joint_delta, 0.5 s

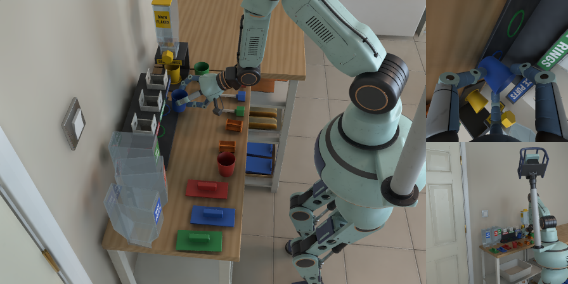R joints 26 43 127 -29 -54 5, 526 -165 891, 84 0 -55, 55 0 84, 52, tips 0 -29 144, 33 16 146, -33 15 146. Torso joints 302. Base. Camera 317 843 1878, 7 -64 -76, -99 -10 -1

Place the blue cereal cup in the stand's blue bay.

R477526449526518503485t500500500i489498498m510498498 B500500500
